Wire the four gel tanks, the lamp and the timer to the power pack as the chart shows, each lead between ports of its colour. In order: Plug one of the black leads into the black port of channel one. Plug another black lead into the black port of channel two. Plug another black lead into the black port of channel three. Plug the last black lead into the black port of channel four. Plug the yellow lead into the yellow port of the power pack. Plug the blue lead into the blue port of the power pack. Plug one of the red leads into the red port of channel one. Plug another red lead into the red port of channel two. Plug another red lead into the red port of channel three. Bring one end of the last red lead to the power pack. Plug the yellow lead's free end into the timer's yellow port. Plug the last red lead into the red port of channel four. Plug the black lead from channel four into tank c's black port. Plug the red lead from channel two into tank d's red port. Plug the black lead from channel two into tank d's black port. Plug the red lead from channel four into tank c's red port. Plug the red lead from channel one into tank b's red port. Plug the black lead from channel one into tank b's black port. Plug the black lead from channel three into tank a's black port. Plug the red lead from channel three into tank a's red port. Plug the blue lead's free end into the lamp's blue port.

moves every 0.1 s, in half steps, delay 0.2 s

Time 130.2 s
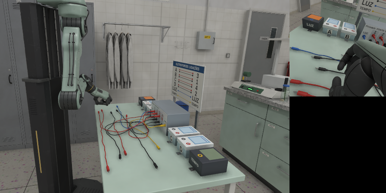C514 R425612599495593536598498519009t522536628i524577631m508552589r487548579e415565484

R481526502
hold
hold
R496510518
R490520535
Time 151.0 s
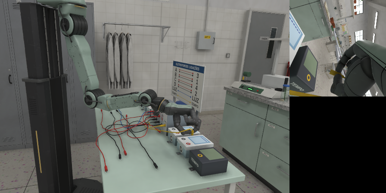C514 R561589447541567438591465522000t522543628i526566631m508555575r487552567e435571514

R514514493472474504500
R514512493473476502500
R514512491473476502500t502514493i502485492
R514514491473476502500
R514514493471478501500
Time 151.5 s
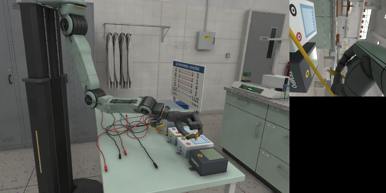C514 R565592445555550433583477551000t522543628i525566631m508555575r487552567e437570511

R514516495471478501500t502511495i503489494
R514516493471478501500t501509496i502490495
R512522494475482500500i501491495
R507530497484488498500t501511495i500489494
R503526497492492500500t501508496i501492495
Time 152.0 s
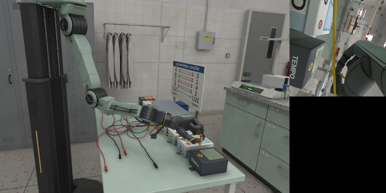C514 R570596444568533434571494570000t522543629i525566631m508555575r487552567e440568507

R502512499t502510495i502490494
Rt502512495i502489494
R500500500500500500500t502513494i503487493
Rt502509496i502491495
Rt501508496
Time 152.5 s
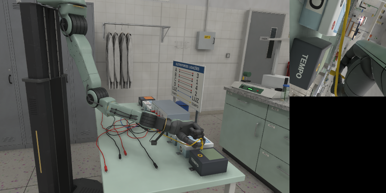C514 R570600443570530435569497572000t522543629i526566632m508555575r487552567e441568506

Rt501509496
Rt502510495i501490494
R500502500t501509496i501491495
R500510500498500500500
R500520500497500497500
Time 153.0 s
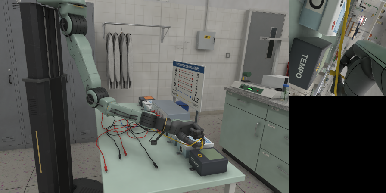C514 R570600443570530435569497572000t522543629i526566632m508555575r487552567e441568506

R500522500
R500518498t502511495i502489494
R500514498t502513494i503487493
R498512500t502510495i502490494
R498508500t501509496i500491495
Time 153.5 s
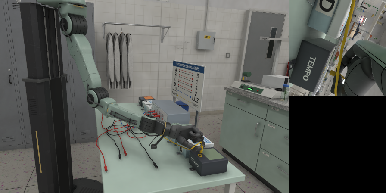C514 R570605443570528434569497572000t522543629i526566632m508555575r487552567e441567506

R500508500
R500508500i501490495
R500510500t502511495i502489494
R500510500t503513493i503487492
Rt503515493i502486491
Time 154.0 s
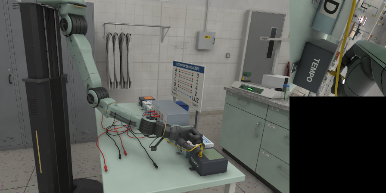C514 R570606443570528434569497572000t521543629i525566632m508555575r487552567e442567505

Rt504516492i504484490
Rt504518491i504483489
hold
R498508500
R497514497
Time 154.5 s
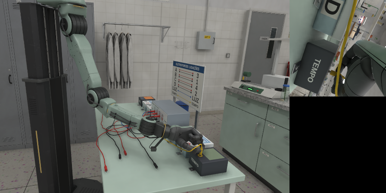C514 R570607443570528434569497572000t520543629i524566632m508555575r487552567e442567505

R497520497
R498524500
R498524500
hold
R499516498
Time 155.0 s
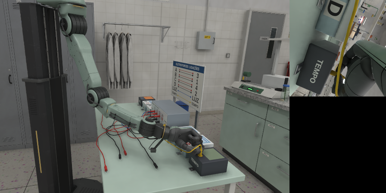C514 R570608443570528434569497572000t520544629i524566632m508555575r487552567e442567505

hold
R499518498
hold
R500514498
R500508498
R500506498
hold
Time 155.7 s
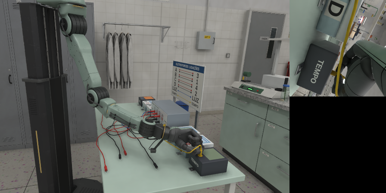C514 R570608443570528435569497572000t520544629i524566632m508555575r487552567e442567505

hold
R500504498t504516491i503484489m500499501r500499501
R500502498t503509495i502492494m500498505r500498504
Rt502498499i500504497m500498510r500497509
R498502501t501493500i498510499m500501509r500500508
R486496515t501492501i498510500m500500508r500499507
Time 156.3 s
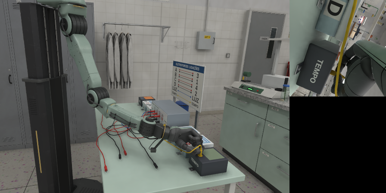C514 R570608443570528434569497572000t521543628i525567631m508552581r487550572e442567505

R471484526t501493501m500499504r500499505
R460470532504502499500t501495501i500502500m500499503
R458460531513508499500
R467460517521514499500i500499500
R477464501525518498500
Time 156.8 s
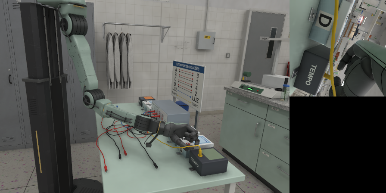C514 R562603450568532434571494570010t523535629i524577631m508552589r487548580e432572513

R483470494528520496500t499498500
R483474492530522497500t499499500
R483472492528524496500
R483472492528524494500t499501500
R483476492528522494500t500502500
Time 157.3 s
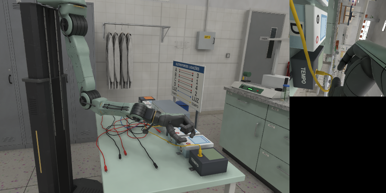C514 R556595448556548432583475551011t522534629i523576631m508552589r487548580e427574516

R486480491528524494500
R486480491528526494500
R485480492528526494500
R485480492528526492500
R485482492527528492500
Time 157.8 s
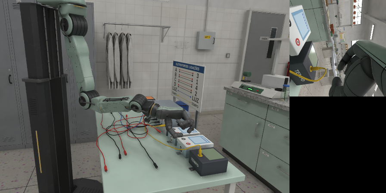C514 R551589446544564436589460521009t522536629i523576631m508552589r487548580e426574518

R485484492527530492500
R485484492527530492500
R485482492527532490500
R485484494525534489500
R485486494525536489500
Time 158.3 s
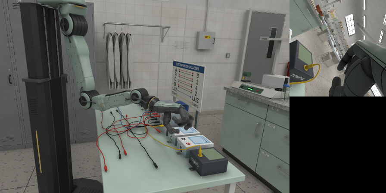C514 R546586444534575443587452489009t522536629i523576631m508552589r487548580e426574518

R486488497526540487500
R486488497524542487500
R484490498522544485500
R484492500522546485500
R485494503522546485500
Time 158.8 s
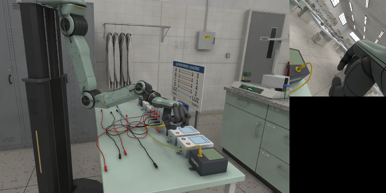C514 R541582443524585453565450443009t522536629i523576631m508552589r487548580e430573519

R485496503520548484500
R485498505518548484500
R486498507516548483500
R484502509516548483500
R484504509514550483500
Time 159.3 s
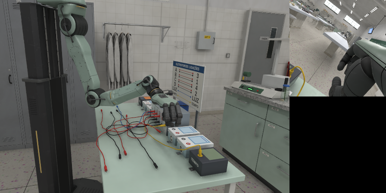C514 R536581444519589459523456413009t522536629i523576631m508552589r487548580e437571519

R483508510514550483500
R483510512514548483500
R483514512512550484500
R483518512512550484500
R480524514512550484500
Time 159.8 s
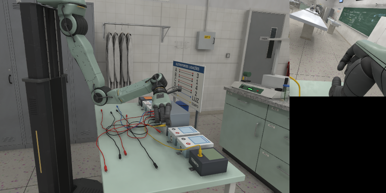C514 R531583447518591462472468410009t522536629i523576631m508552589r487548580e446568519

R480530516512550484500
R480538516512550484500
R477548517512550484500
R475564519511550486500
R473580518511550486500
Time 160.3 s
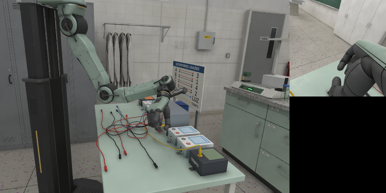C514 R525592451515591463428484432009t522536629i523576631m508552589r487548580e454564518

R471590518511546488500
R472596516511540490500
R474584514508532492500
R478566513506524493500
R488536509505514495500
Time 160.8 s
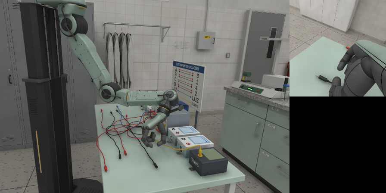C514 R517616456510593464406498466009t522536629i523576631m508552589r487548580e457562515

R497512503
R500500500
hold
R500496500500498500500
R504476511497490497500
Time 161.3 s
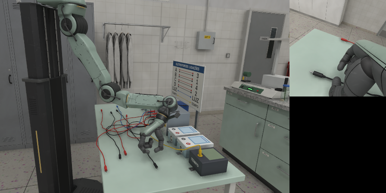C514 R516621457510593466404500472009t522536629i523576631m508552589r487548580e457562515

R507450522491482494500
R506434534488476491500
R504428544488474491500
R497436557488468491500
R488450579489462493500
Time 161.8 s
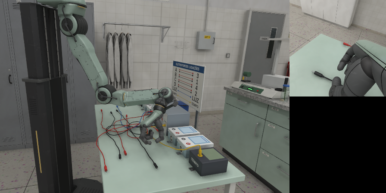C514 R517607464522590462410504456009t522536629i523576631m508552589r487548580e448568521

R477464597493458496500
R471478608496458499500
R466490611498458501500
R464498611500460502500
R462504610501460502500
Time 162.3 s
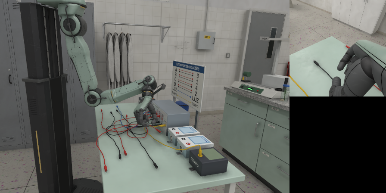C514 R512597491539587469434503425009t522536629i523576631m508552589r487548580e425575531

R462508610501460504500
R464516609503462507500
R471532606504464511500
R479546600505468514500
R486558587505474514500
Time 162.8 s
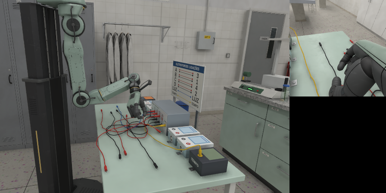C514 R502601522543589484465501407009t522536629i523576631m508552589r487548580e408577532

R494562570503482513500
R500554553504488511500
R504540538503492507500
R502520519503494505500
hold
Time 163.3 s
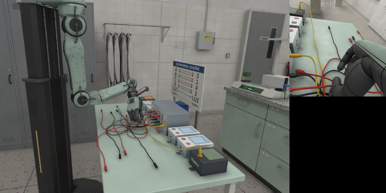C514 R501616540536593492479499402009t522536629i523576631m508552589r487548580e409577533

R500500500502500500500
hold
R500500500
R504500499
R511500496
R517502496
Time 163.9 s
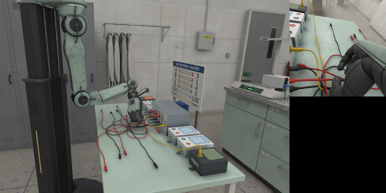C514 R501616541535594493480500402009t522536629i523576631m508552589r487548580e409577533

R524504493
R529504490
R533504489
R531506491
R522514495
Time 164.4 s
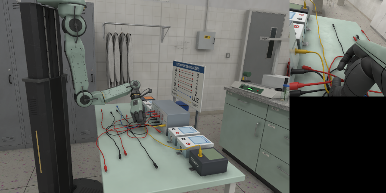C514 R507617539535594493480500402009t522536629i523576631m508552589r487548580e414577535

R515518497
R508518500
R504514501
hold
R500502500
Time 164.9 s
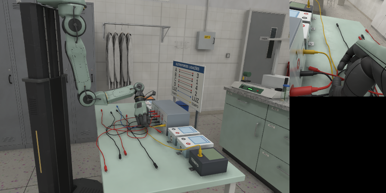C514 R512621538535594493480500402009t522536629i523576631m508552589r487548580e417576536

hold
Rt499501499
Rt499502500i500497500
Rt500504500i501495500
Ri501495500
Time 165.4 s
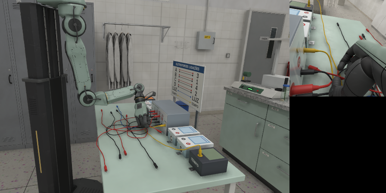C514 R512622538535593493480500402008t522537628i523576631m508552589r487548580e417576536

Rt500503500i501495500
Ri500495500
Rt500502500i500495500
Rt500503500i500495500
Rt500504500i501495500
